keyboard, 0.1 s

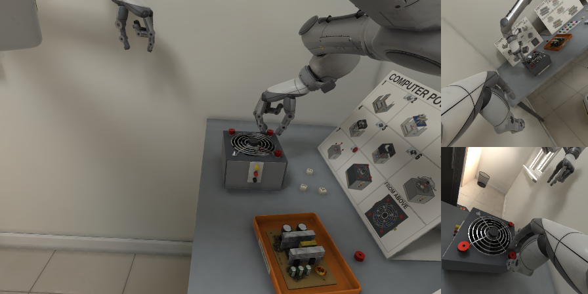R 159 325 673, -3 100 3, -94 -4 34, 23, tips 15 31 134, 26 70 135, 7 70 135, -11 44 71. L -225 166 831, 0 100 0, -100 0 9, 31, tips 13 -18 134, 16 -84 136, 7 -47 80, -11 -43 71. Base. Camera 438, 3 50 86, 100 -7 0

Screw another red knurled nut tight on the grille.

R> q12 x1 L> x1
